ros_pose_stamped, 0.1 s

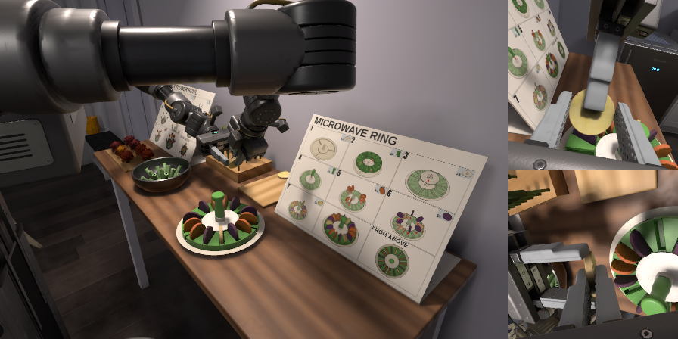R 472 12 173, -10 57 -82, 14 -81 -57, 7. L 469 28 170, 17 -96 -22, -98 -18 0, 46. Base. Camera 206 -695 497, 37 83 -43, 91 -42 -4
right_pose: {position: {x: 0.4717, y: 0.0116, z: 0.1733}, orientation: {x: -0.950, y: -0.082, z: 0.026, w: 0.300}}
right_gripper: {position: 0.0067}
left_pose: {position: {x: 0.4686, y: 0.0285, z: 0.1696}, orientation: {x: 0.600, y: -0.503, z: 0.479, w: 0.398}}
left_gripper: {position: 0.0460}
base: {forward: 0.0000, left: 0.0000, turn_left: 0.000}

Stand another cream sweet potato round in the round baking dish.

right_pose: {position: {x: 0.4717, y: 0.0115, z: 0.1736}, orientation: {x: -0.950, y: -0.082, z: 0.026, w: 0.300}}
right_gripper: {position: 0.0061}
left_pose: {position: {x: 0.4686, y: 0.0283, z: 0.1696}, orientation: {x: 0.599, y: -0.503, z: 0.479, w: 0.398}}
left_gripper: {position: 0.0599}
